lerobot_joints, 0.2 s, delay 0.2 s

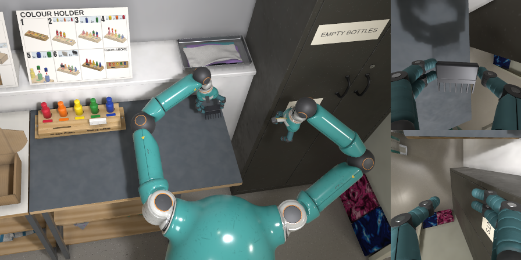R joints 140 85 -58 114 113 -107 53, 451 -220 222, 25 6 -97, 94 22 26, 53, tips 0 -36 145, 12 34 147, -12 34 147. L joints 125 49 -62 73 -81 90 -32, 628 40 92, 8 -30 -95, 6 -95 30, 65, tips 0 43 145, 12 -39 146, -12 -39 146. Torso joints 276. Base. Camera -460 240 1526, 56 -8 -83, 3 -99 11
{"right_j1.pos": 139.8, "right_j2.pos": 85.3, "right_j3.pos": -58.2, "right_j4.pos": 113.6, "right_j5.pos": 113.4, "right_j6.pos": -106.8, "right_j7.pos": 53.3, "right_grip.pos": 42, "right_thumb_x.pos": 0.0, "right_thumb_y.pos": -35.6, "right_thumb_z.pos": 145.3, "right_index_x.pos": 11.5, "right_index_y.pos": 34.1, "right_index_z.pos": 146.6, "right_middle_x.pos": -11.5, "right_middle_y.pos": 34.1, "right_middle_z.pos": 146.6, "left_j1.pos": 125.1, "left_j2.pos": 48.6, "left_j3.pos": -62.1, "left_j4.pos": 72.8, "left_j5.pos": -81.0, "left_j6.pos": 90.2, "left_j7.pos": -31.5, "left_grip.pos": 51, "left_thumb_x.pos": 0.0, "left_thumb_y.pos": 43.1, "left_thumb_z.pos": 145.2, "left_index_x.pos": 11.5, "left_index_y.pos": -38.9, "left_index_z.pos": 146.2, "left_middle_x.pos": -11.5, "left_middle_y.pos": -38.7, "left_middle_z.pos": 146.2, "t1.pos": 275.5, "forward.pos": 0.0, "left.pos": 0.0, "turn_left.pos": 0.0}

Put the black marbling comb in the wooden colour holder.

{"right_j1.pos": 140.2, "right_j2.pos": 85.2, "right_j3.pos": -58.0, "right_j4.pos": 113.3, "right_j5.pos": 113.5, "right_j6.pos": -107.2, "right_j7.pos": 53.4, "right_grip.pos": 42, "right_thumb_x.pos": 0.0, "right_thumb_y.pos": -35.1, "right_thumb_z.pos": 145.3, "right_index_x.pos": 11.5, "right_index_y.pos": 33.7, "right_index_z.pos": 146.7, "right_middle_x.pos": -11.5, "right_middle_y.pos": 33.6, "right_middle_z.pos": 146.7, "left_j1.pos": 118.1, "left_j2.pos": 65.4, "left_j3.pos": -54.1, "left_j4.pos": 91.3, "left_j5.pos": -78.1, "left_j6.pos": 80.0, "left_j7.pos": -35.4, "left_grip.pos": 40, "left_thumb_x.pos": 0.0, "left_thumb_y.pos": 29.2, "left_thumb_z.pos": 143.4, "left_index_x.pos": 11.5, "left_index_y.pos": -27.2, "left_index_z.pos": 145.1, "left_middle_x.pos": -11.5, "left_middle_y.pos": -26.6, "left_middle_z.pos": 144.6, "t1.pos": 273.1, "forward.pos": 0.2, "left.pos": 0.2, "turn_left.pos": 0.0}
